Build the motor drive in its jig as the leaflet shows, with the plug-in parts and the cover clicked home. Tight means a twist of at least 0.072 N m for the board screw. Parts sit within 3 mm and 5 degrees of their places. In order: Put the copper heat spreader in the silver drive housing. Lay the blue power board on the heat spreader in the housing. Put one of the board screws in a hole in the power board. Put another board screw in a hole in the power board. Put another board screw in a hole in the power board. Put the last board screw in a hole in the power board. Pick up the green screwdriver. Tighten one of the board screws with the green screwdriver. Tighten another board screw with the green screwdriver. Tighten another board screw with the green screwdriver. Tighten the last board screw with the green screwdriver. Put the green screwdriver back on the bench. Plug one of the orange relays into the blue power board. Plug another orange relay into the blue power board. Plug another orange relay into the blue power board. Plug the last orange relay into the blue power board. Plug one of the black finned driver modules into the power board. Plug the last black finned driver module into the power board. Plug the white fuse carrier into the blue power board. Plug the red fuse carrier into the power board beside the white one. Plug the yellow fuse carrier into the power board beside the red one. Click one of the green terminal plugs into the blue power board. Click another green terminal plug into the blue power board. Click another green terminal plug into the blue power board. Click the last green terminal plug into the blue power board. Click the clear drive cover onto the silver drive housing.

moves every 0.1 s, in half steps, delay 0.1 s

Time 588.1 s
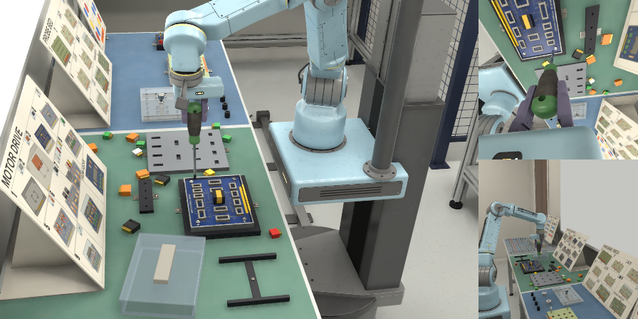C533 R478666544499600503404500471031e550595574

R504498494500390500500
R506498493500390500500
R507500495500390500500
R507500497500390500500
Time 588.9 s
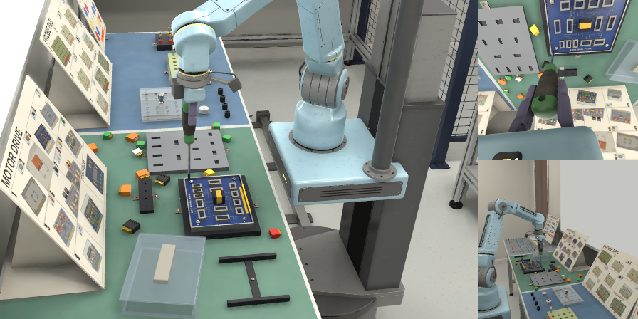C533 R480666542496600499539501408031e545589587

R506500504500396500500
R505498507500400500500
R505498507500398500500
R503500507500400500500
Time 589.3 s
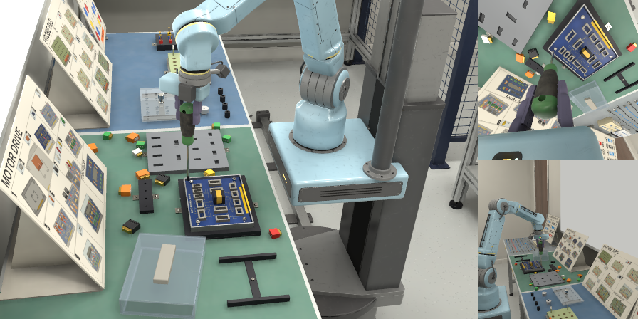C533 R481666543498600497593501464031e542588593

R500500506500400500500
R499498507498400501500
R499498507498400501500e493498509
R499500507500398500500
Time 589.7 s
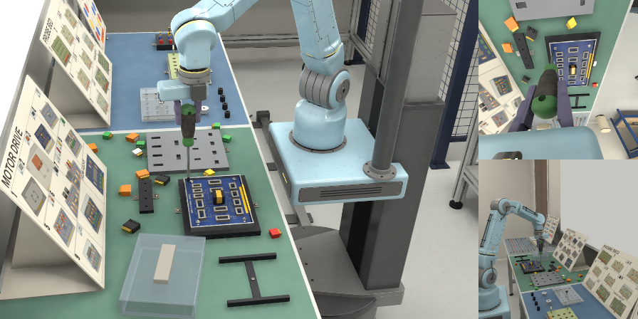C533 R481666545500600496592501539031e539587596

R496500506500400500500
R494500507500400500500
R493500505500402500500
R494500502500418500500
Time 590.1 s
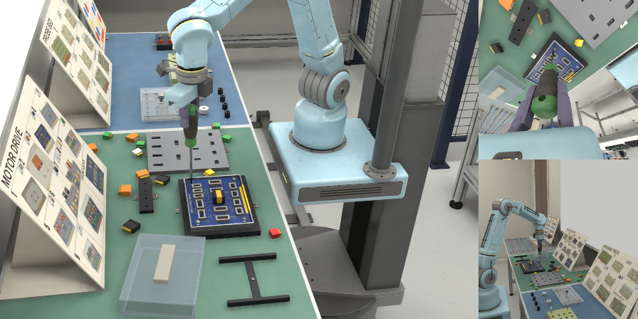C533 R481666546502600498540501592031e537587598

R494500502500436500500
R498500501500462500500
hold
hold
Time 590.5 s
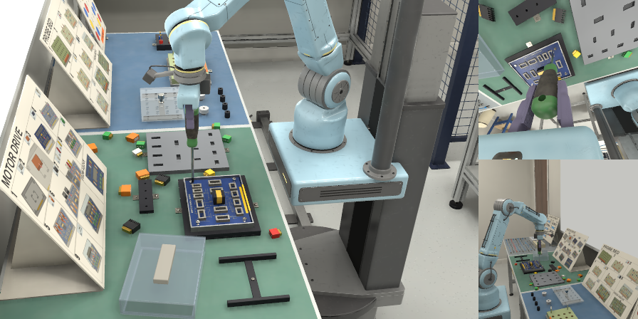C533 R480666546502600499501501600031e534588599

hold
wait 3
R500504500
R500508500
R500510500
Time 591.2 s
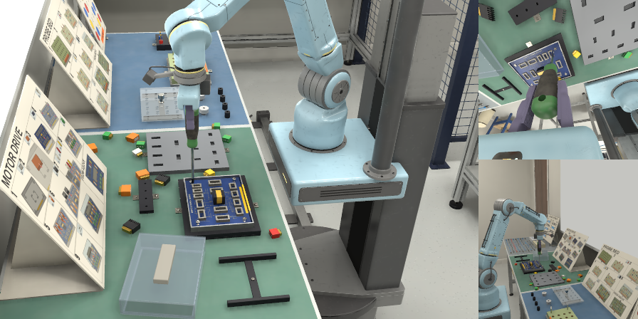C533 R480667546502600499501501600031e534588599

R502508499500506500500
R504506498500542500500
R506504498500580500500
R505504496500600500500e519498488
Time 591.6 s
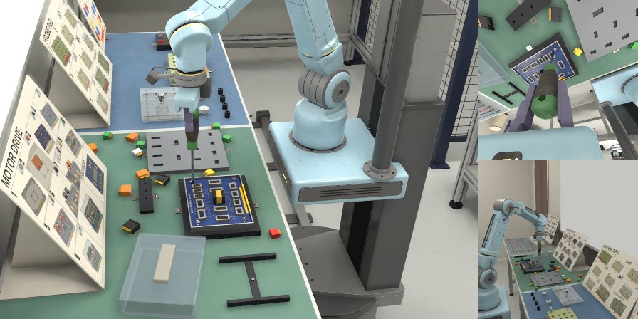C533 R481668546502600499522501597031e534588599

R505504496500604500500
R504504494500602500500
R502504495500604500500
R501504493501602502500
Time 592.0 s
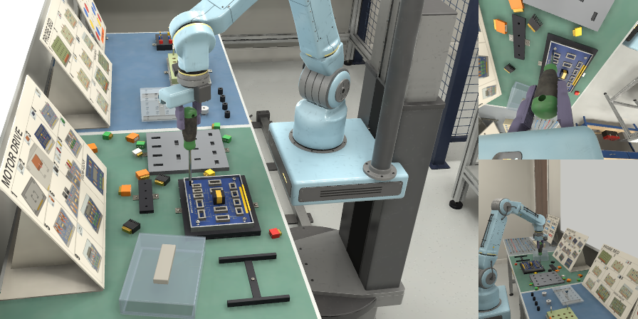C533 R482668545502600496578501562031e538587597

R500506494503602501500
R498504494502602499500
R496506495502604499500e515504474
R498506494502604499500
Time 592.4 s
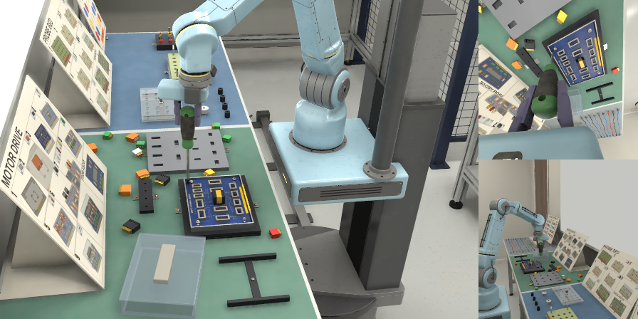C533 R481668543498600496598501479031e541587594

R495506493502604499500
R494506496502604499500
R492506497502606499500
R493506499501608497500
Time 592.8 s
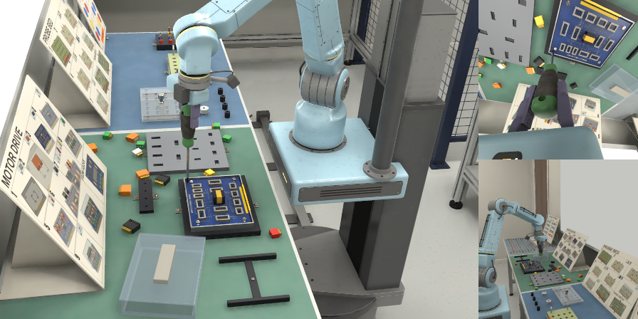C533 R481668542496600497562501422031e544588589

R494506500501608497500
R494506500501610497500e511516463
R493506503501612497500
R493506503499614498500
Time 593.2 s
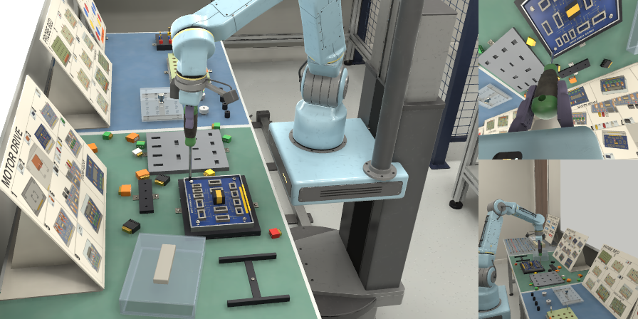C533 R479668542496600501485500401031e546591583

R495506504499612498500
R496506506499612498500e514518462
R499506507499612498500
R499506507499612498500
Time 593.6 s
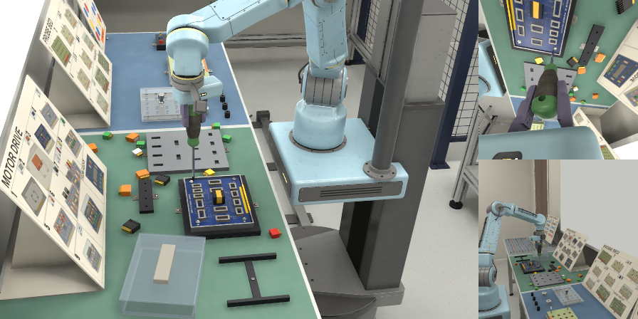C533 R478668543498600503410500456031e549594576

R500506506499610498500
R503506507500612500500
R505506507500614500500e524530453
R504506505498610501500
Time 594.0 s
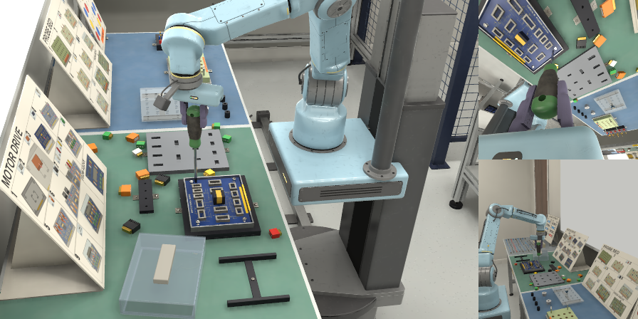C533 R478668545502600503404501529031e553598568

R506506504501612502500
R506506504501614502500
R507506501501614502500
R506506500499608503500
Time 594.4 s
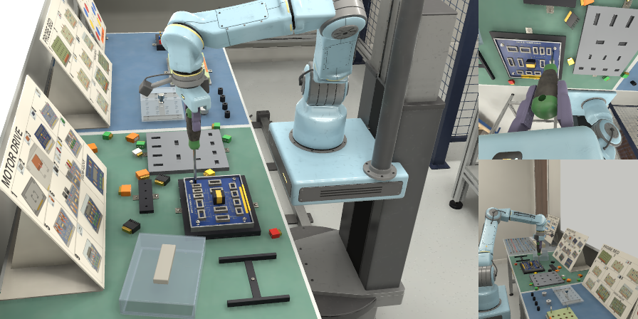C533 R480667546504600500467501595031e557606558

R506506498501576502500
R501506497501530502500
hold
hold
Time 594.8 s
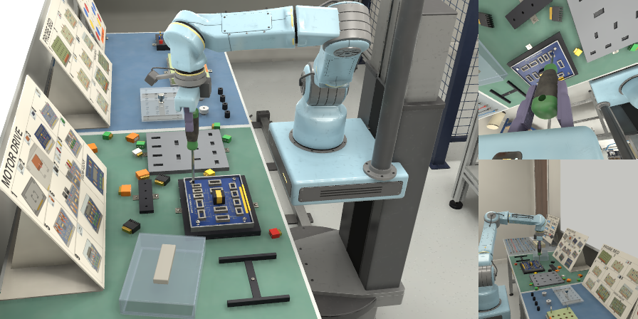C533 R481667546503600498511501599031e560613551

R497496499501492502500
R498488501501484502500
R498488501500470500500
R498494501500454500500
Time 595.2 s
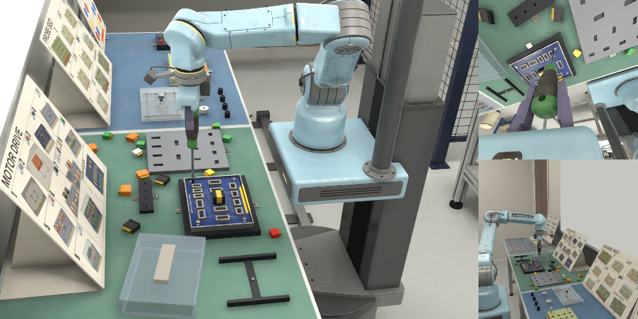C533 R480666546503600499506501600031e561612552

R494498500500430500500
R494498500500408500500
R493498499499398498500
R494498496499396498500
